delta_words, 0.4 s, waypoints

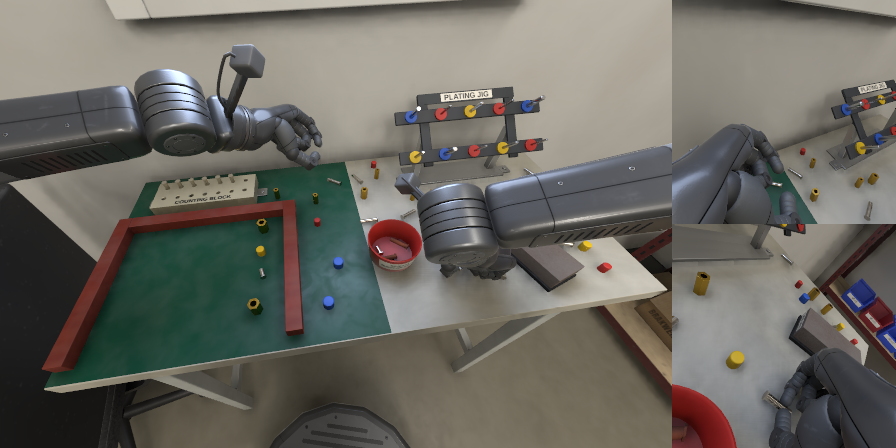R 209 409 236, 0 100 0, 90 0 44, 0, tips 18 36 105, 19 54 107, 7 44 72, -10 40 63, -21 39 57. L -32 268 386, 68 73 0, -6 6 -100, 11, tips 17 -28 106, 17 -65 108, 6 -43 74, -10 -40 66, -22 -39 60. Base. Camera 405, -2 76 64, 100 2 0

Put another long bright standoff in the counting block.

R left 6 up 18 away 13 tipaway 3 ccw 3 tipleft 2 open 1t501506498i501495498m500500495r500500495l501501497 L right 0 open 1t500500500i500500500m500500500r500500500l501500499 B500500500
